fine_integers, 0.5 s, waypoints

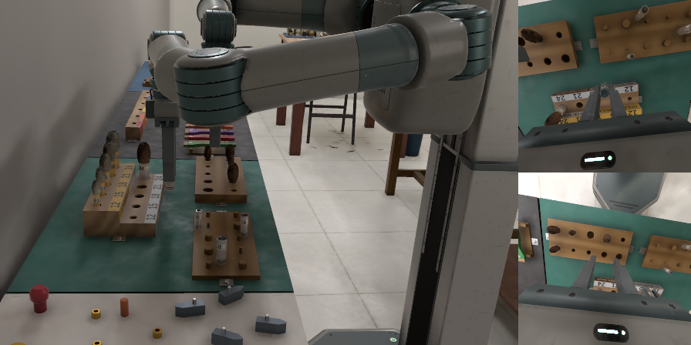R 467 -117 131, 0 0 -100, -1 100 0, 42. L 563 39 99, -1 0 -100, -1 100 0, 20. Base. Camera 489 1169 522, -10 -93 -34, -100 8 5
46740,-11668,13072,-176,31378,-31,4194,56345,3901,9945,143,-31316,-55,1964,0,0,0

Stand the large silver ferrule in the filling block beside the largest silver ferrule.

42168,-11807,10903,-179,31442,-45,4194,62939,-5210,8577,134,-31434,12,0,-4,7,-3
